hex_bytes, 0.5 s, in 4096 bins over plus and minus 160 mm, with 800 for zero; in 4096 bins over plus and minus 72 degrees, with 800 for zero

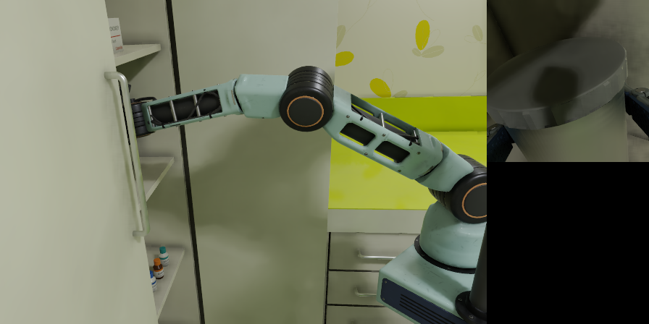R -374 287 983, -52 29 81, 84 -1 54, 114. Camera 1559, -2 38 93, 100 4 0

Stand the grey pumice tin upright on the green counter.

7579A15539EC6FA73D3D0
